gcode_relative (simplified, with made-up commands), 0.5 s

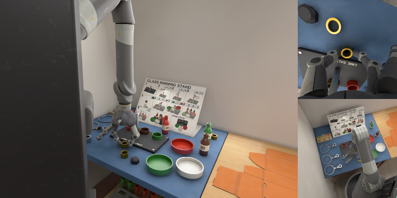R 325 -244 27, 0 0 -100, 54 84 0, 31, tips 0 -30 176, 30 123 158, 0 24 178, -30 123 158. Base. Camera -484 -128 499, 92 -26 -29, -26 -96 5

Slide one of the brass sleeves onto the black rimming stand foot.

G91 G1 X0.0 Y-0.2 Z54.7 A-0.1 B-0.1 C-19.9 S13.9
M100 (thumb) 0.0 5.1 -2.0
M100 (index) 0.0 -11.1 7.3
M100 (middle) 0.0 -4.5 -1.7
M100 (ring) 0.0 -11.0 7.3
